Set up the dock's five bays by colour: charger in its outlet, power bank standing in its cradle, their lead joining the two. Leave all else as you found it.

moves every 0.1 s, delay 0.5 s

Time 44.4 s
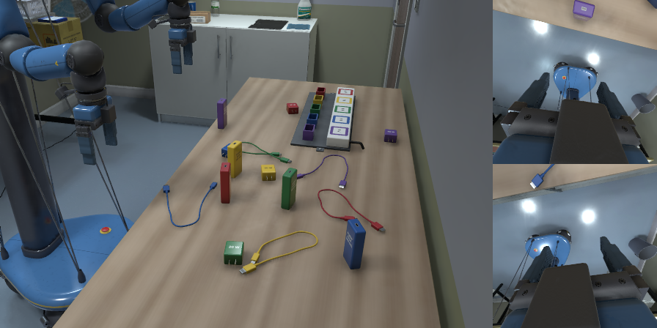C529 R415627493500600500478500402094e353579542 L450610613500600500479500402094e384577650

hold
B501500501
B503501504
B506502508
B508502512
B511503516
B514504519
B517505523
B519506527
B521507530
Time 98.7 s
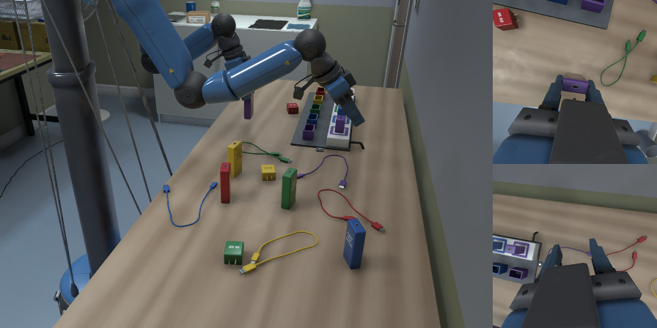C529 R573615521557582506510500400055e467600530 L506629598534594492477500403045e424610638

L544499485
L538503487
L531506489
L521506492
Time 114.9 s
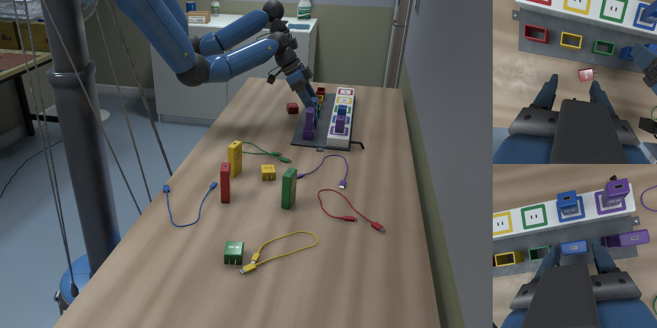C529 R558639606553584487476500403063e463597566 L544627652533594492477500403063e451602649

R487494464491489510500
R484498458491489511500
R484500454491489510500
R483502451491489510500
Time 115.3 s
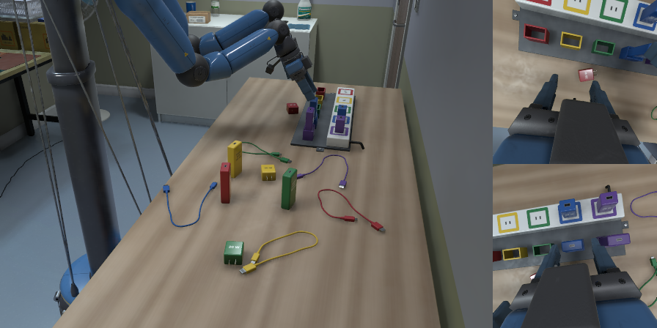C529 R556628602550586487482496402054e463597564 L544627652533594492477500403063e451602649

R482502450491489510500
R482502449491490510500
R482503449492490510500
R482504449492490510500
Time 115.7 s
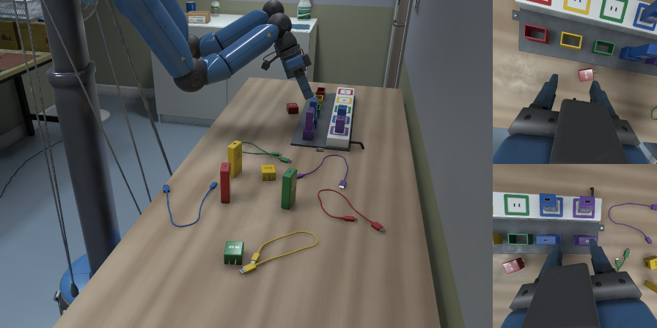C529 R550625586540590483500482402054e461601557 L544627652533594492477500403063e451602649

R483504449492491510500
R483503450492491509500
R482503450492491509500
R482503449492491510500
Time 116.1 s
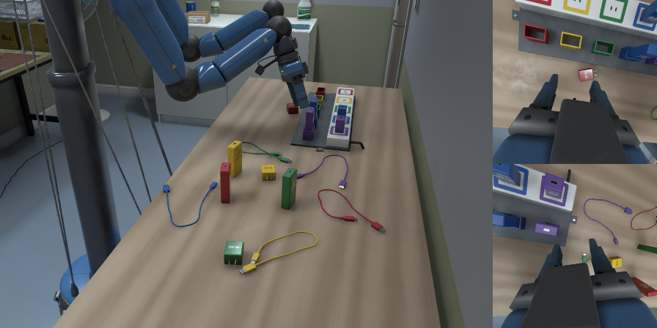C529 R543626567531593478518472406054e457603551 L544627652533594492477500403063e451602649

R482504450492490510500
R482504450492491509500
R482504449493491509500
R481504450493491510500
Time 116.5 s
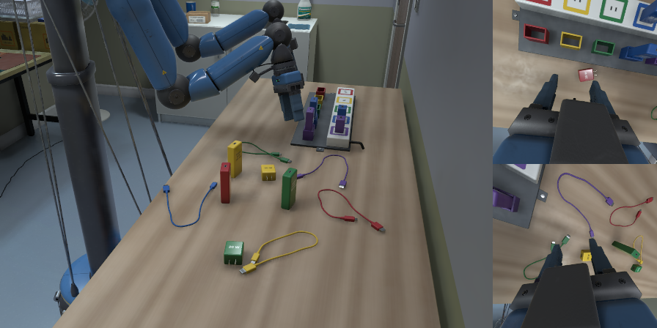C529 R535628544521593471536465414054e452606544 L544627652533594492477500403063e451602649

R482504450492491510500
R482504450492491510500
R481505450493490510500
R482505450493490510500
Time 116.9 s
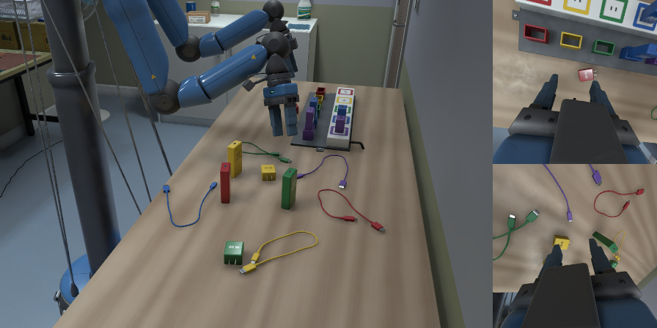C529 R526630519511592462555463426054e446608537 L544627652533594492477500403063e451602649

R482506450492491510500
R482507450492490510500
R482507451492490511500
R483508451492490511500
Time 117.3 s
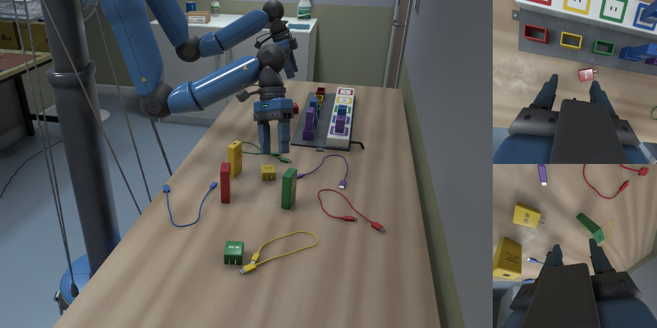C529 R518632496503588454571465439054e442609534 L544627652533594492477500403063e451602649

R483509450492489511500
R484510451492489511500
R485511454492488511500
R486512458491488511500
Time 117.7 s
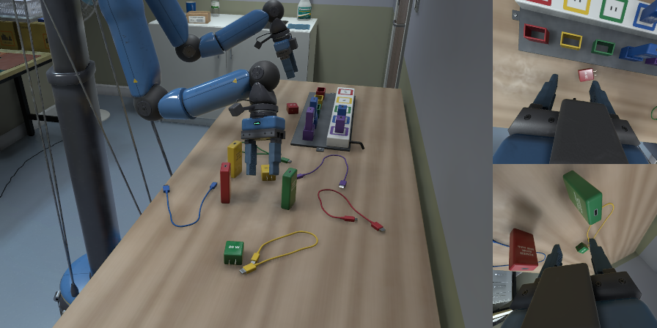C529 R511635477498584446583471452054e439609532 L544627652534594492477500403063e451602649

R488512464492489511500
R491512472493490510500
R494509480494491507500
R497506488496494505500
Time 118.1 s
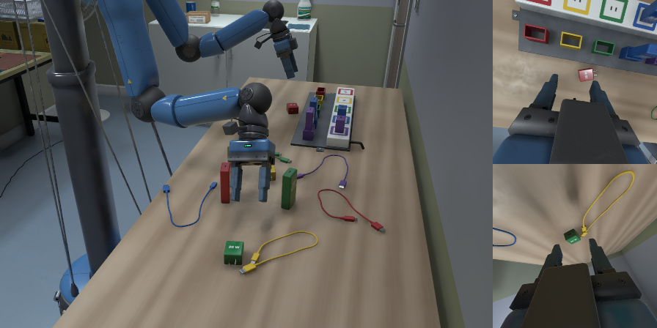C529 R502639452493575435594483471054e437609529 L544627652534594492477500403063e451602649

R499503494498497503500
hold
hold
hold
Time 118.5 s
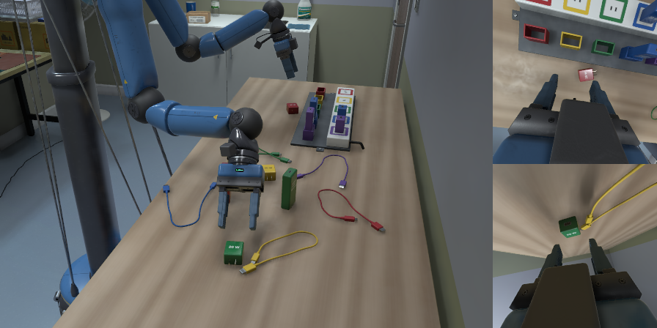C529 R497645437493567426599497488054e436609528 L544627652534594492477500403063e451602649

hold
hold
R500500501
hold
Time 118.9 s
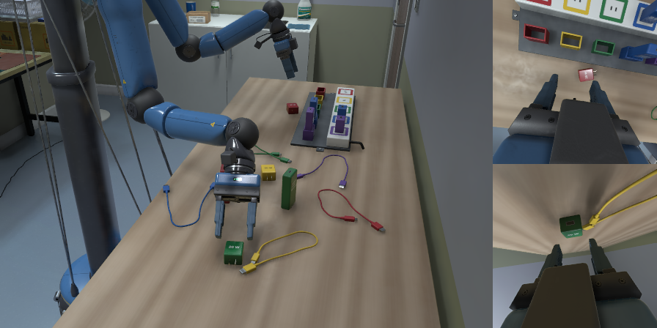C529 R497646435494565424600500492054e436609528 L544627652533594492477500403063e451602649

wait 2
R500506500
R499512500
R499518500
R500522501
R500517501
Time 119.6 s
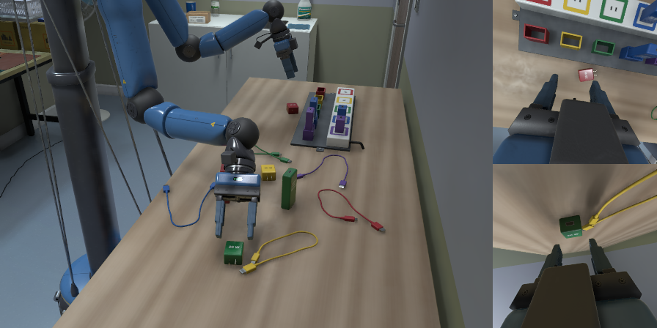C529 R497646435494565424600500492054e436609528 L544627652533594492477500403063e451602649

R500510500
hold
hold
R500500500500500500460
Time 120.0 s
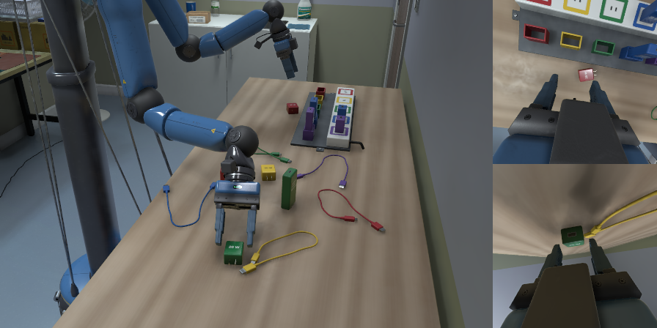C529 R496654435494565424600500492054e436609528 L544627652533594492477500403063e451602649

R500500500500500500460
R500499500500500500460
hold
hold
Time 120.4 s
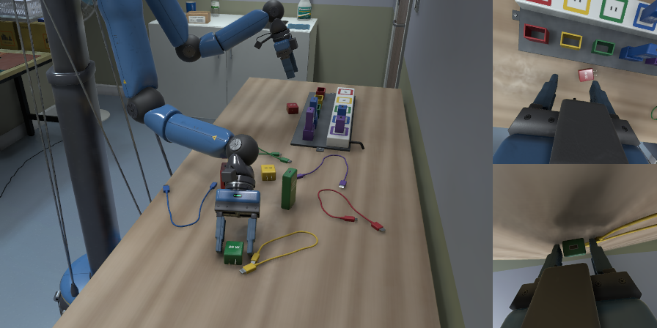C529 R497656435494565424600500492054e436609528 L544627652533594492477500403063e451602649

R499500500500500500460
hold
hold
R500500500
hold
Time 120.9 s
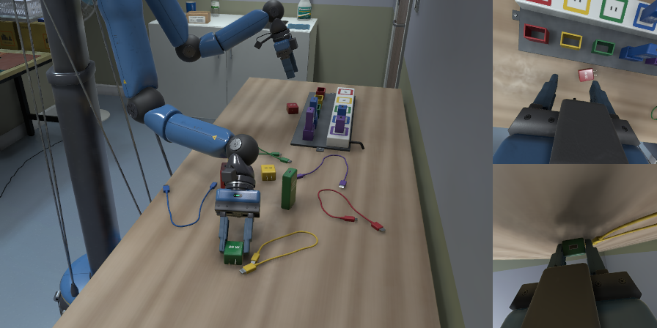C529 R497656435494565424600500492038e436609528 L544627652533594492477500403063e451602649

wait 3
R500497500
R500494501500500499500
R502489505501502496500
R503484510503503494500
R505480518505505491500
R508479525507506488500
R510480532508507487500
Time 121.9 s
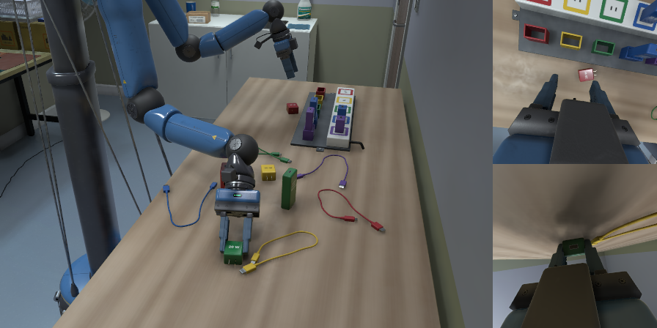C529 R496656435494565424600500492037e436609528 L544627652533594492477500403063e451602649

R512481538508508486500
R514482542509508485500
R515483544509507485500
R515484545509507485500
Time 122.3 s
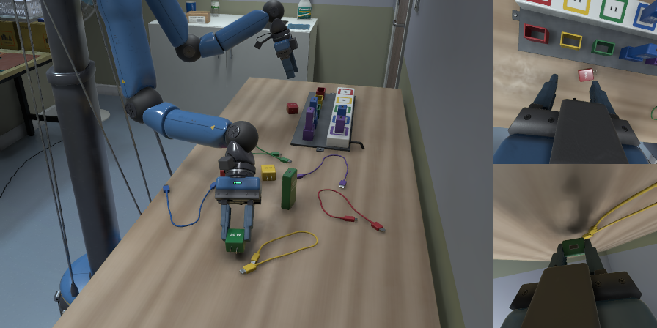C529 R498649440497568427599491487037e435610529 L544627652533594492477500403063e451602649

R516485546509507485500
R519485546510507485500
R520486546510507486500
R522487546510507485500
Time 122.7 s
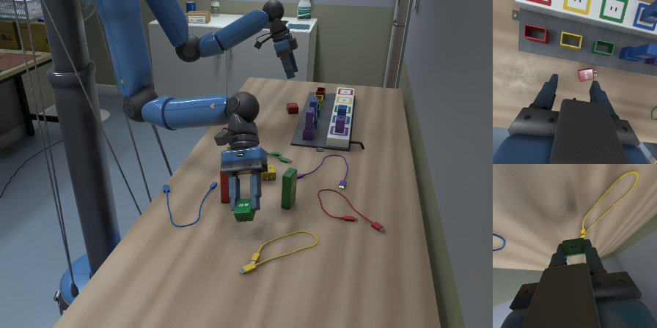C529 R504640459506578437591471472037e431610533 L544627652533594492477500403063e451602649

R524489546510506485500
R526490545510506485500
R528490545510506485500
R529491545510506485500
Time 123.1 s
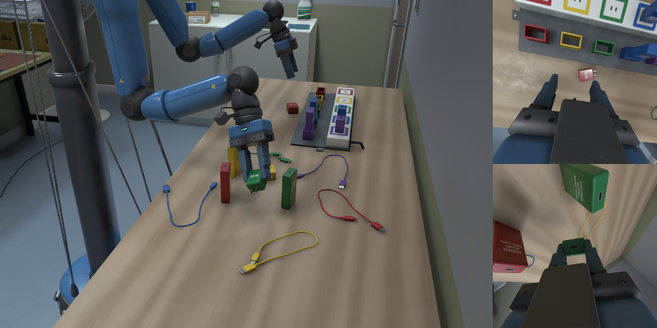C529 R511633479518583447579456458037e430611535 L544627652534594492477500403063e451602649

R530492544510506485500
R531492543510506485500
R530492542510506485500
R527493538509505486500
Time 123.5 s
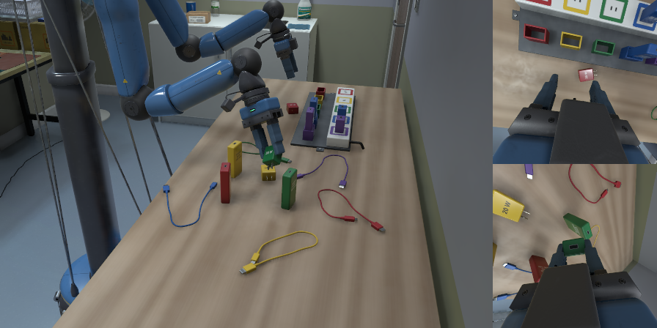C529 R522628499532584457564447444037e431610536 L544627652533594492477500403063e451602649

R523493532508504488500
R517495523506503491500
R510497515503501495500
R505498507501500498500
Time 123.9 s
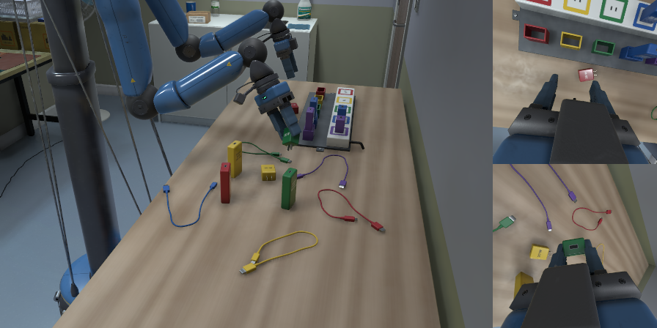C529 R535624519547581466545444430037e435610537 L544627652533594492477500403063e451602649

R501499502501500499500
hold
hold
hold
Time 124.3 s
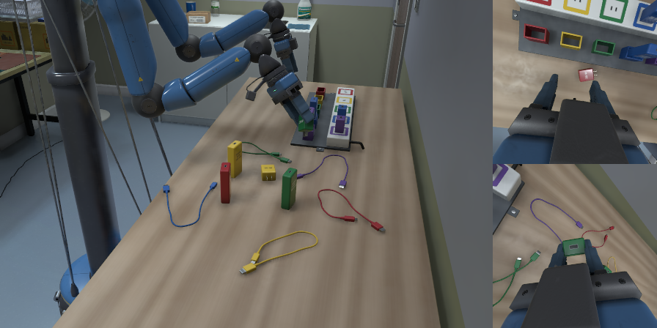C529 R544622531558576471532446422037e437610539 L544627652533594492477500403063e451602649

B501505497
B502514492
B504526485
B507536480
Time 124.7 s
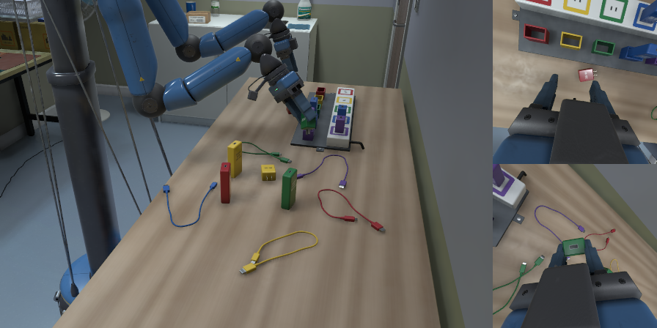C529 R544622533559576472532446422037e437610539 L544627652533594492477500403063e451602649

B509545476
R501499504 B510551472
B511556469
B512560466
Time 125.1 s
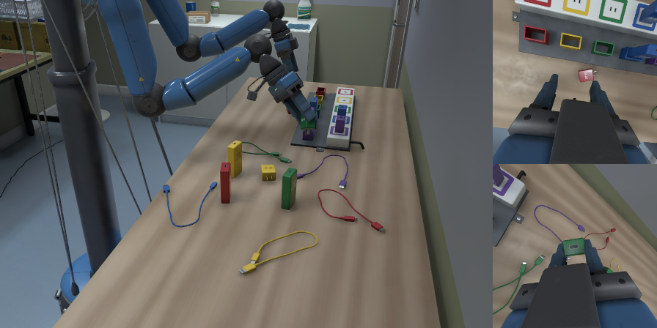C529 R544622533558576471530447421037e436610544 L545627653533594492475500403063e453602653

B512563464
B513564464
B513563465
B512560466
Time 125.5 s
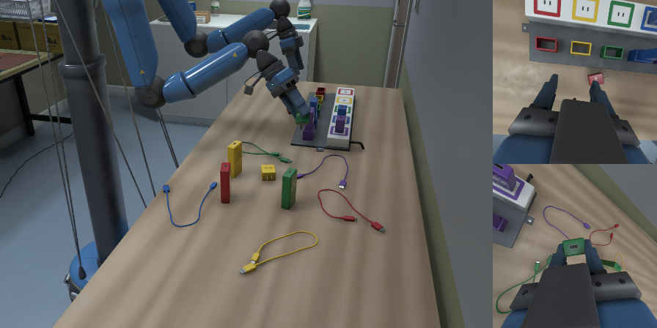C529 R541622544556576466524446419037e435610563 L552627663533594489467500405063e460602671

B511556468
B510550472
B508543476
B506535480
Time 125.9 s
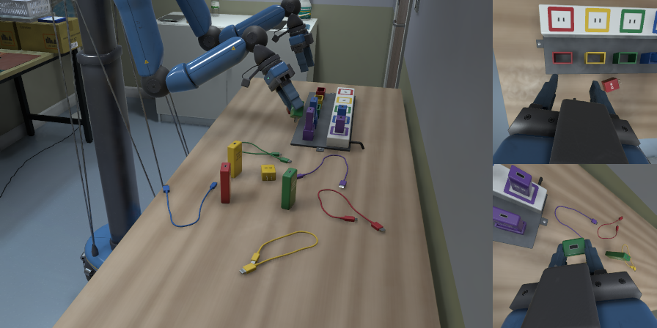C529 R538622555553576461516446417037e435610582 L561627673531594486458500409063e469602687

B504525485
B503515491
hold
hold
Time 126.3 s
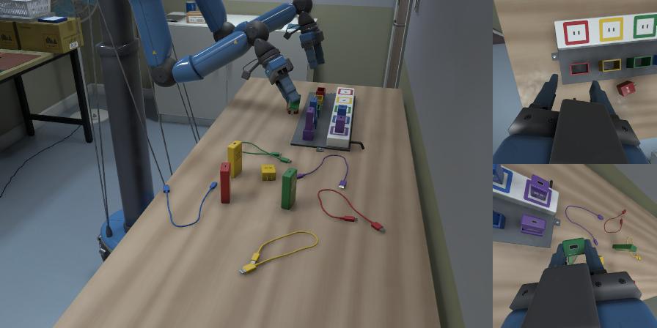C529 R538622569548576455507446416037e438610608 L573627683529594482449500414063e484602708

hold
hold
hold
hold
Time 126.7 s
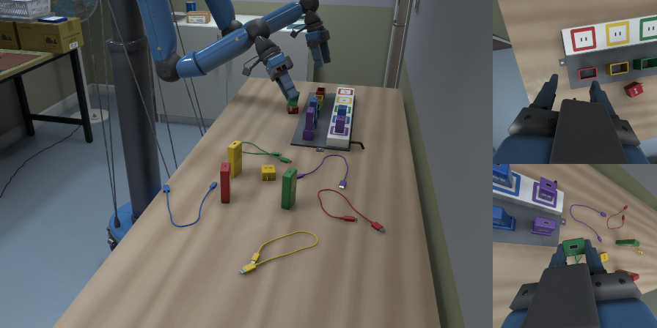C529 R538622573546576453504446416037e439610614 L577627687529594481446499416063e488602713

hold
hold
hold
R500500500
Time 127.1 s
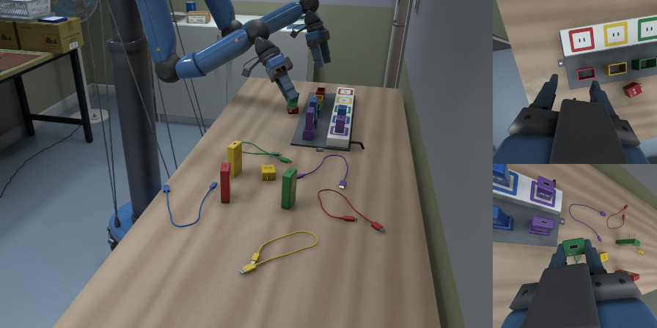C529 R537622572546576454504446416037e439610614 L577627685529594481446500416063e488602713

R504499504501500499500
R509497508502501498500
R516495515504502497500
R524495522505502496500
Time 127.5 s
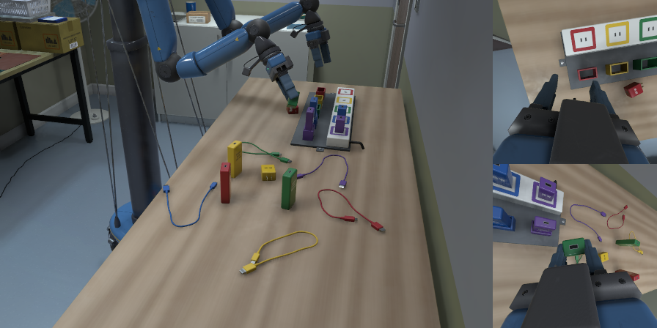C529 R538622573546576454504446416037e439610614 L577627686529594481446500416063e488602713

R530495527507502495500
R534496531509502494500
R535498534509503494500
R534501535509503494500
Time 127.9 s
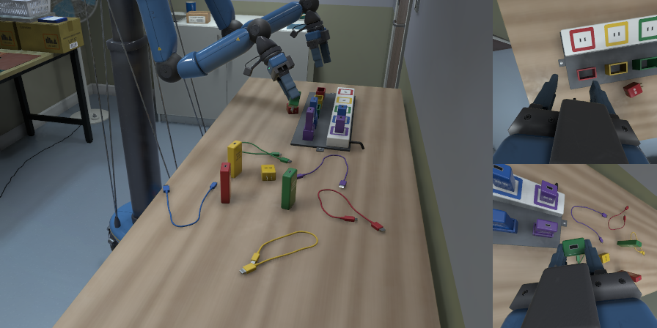C529 R540621575547576455502448415037e442609614 L577627686529594481446500416063e488602713

R532505535510503494500
R531508534510503495500
R531511534510503495500
R531514534511503495500
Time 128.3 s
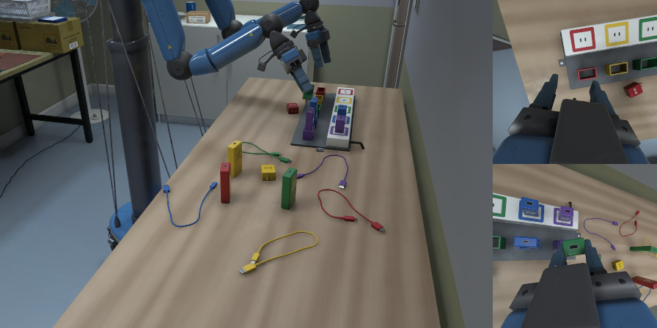C529 R552619586551577461496457410037e450607615 L577627686529594481446500416063e488602713

R530517533511503495500
R528519531511504495500
R524520527511503495500
R519519521509502495500
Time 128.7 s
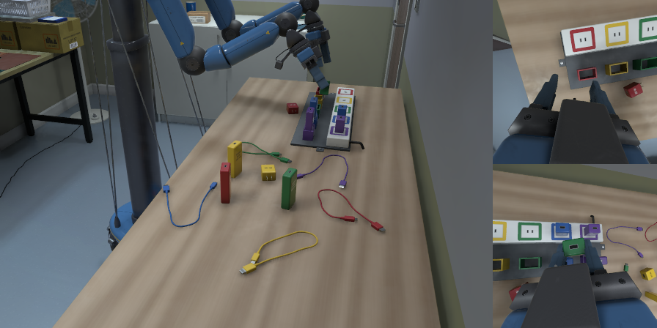C529 R567622601555577469488471405037e459604618 L577627686529594481446500416063e488602713

R512515514507502497500
R506511508505501498500
R503505503
hold
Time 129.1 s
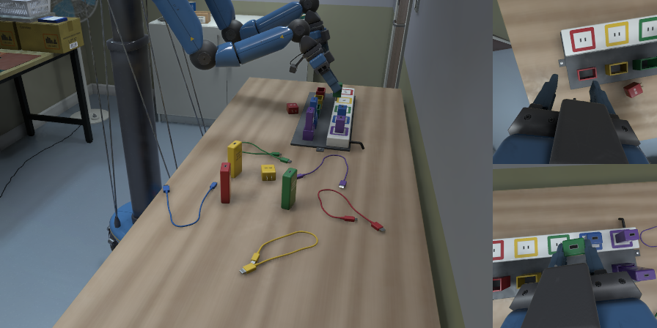C529 R582630618560577480480490403037e469600622 L577627686529594481446500416063e488602713

hold
hold
R500501499500501500500
R500504499
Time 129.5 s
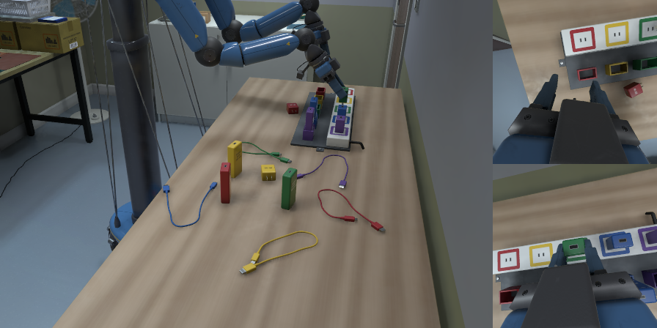C529 R587637623563577485477500403037e471599622 L577627686529594481446500416063e488602713

R500505500
R500506500
R500506500
R500506500
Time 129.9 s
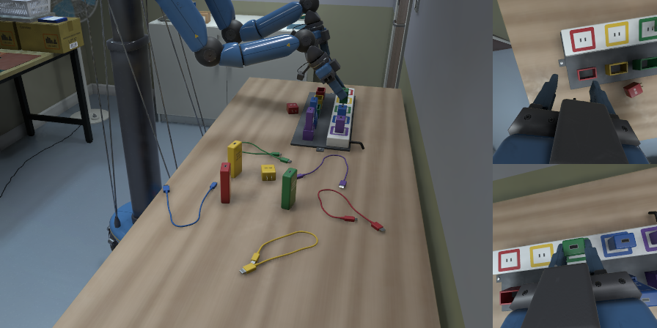C529 R587637623563576486477500403037e471599622 L577627686529594481446500416063e488602713

R500507500
R500508500499501500500
R501511499
R501511499500500501500
